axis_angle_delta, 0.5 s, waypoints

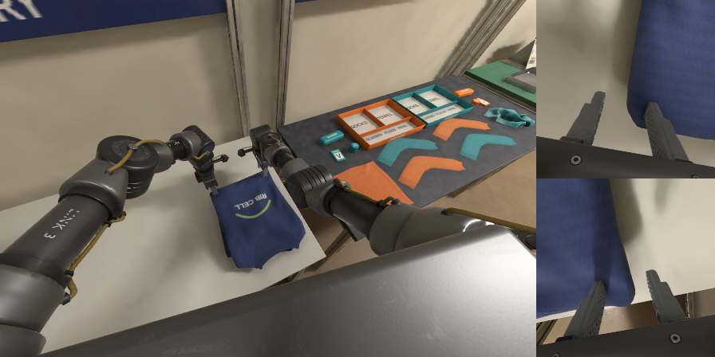R 665 -129 898, 1 0 -100, 98 17 1, 46. L 623 100 901, 2 0 -100, -98 -17 -2, 46. Base. Head -14 54. Camera 121 -18 1604, 56 -14 -81, -25 -97 0

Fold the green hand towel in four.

right position: 1.3 0.2 0.6; rotation: 0.18 -0.98 0.00 7.6
left position: 1.2 0.2 0.6; rotation: 0.19 -0.98 0.00 7.7
base: 0.0 0.0 0.0
head: -0.1 0.0
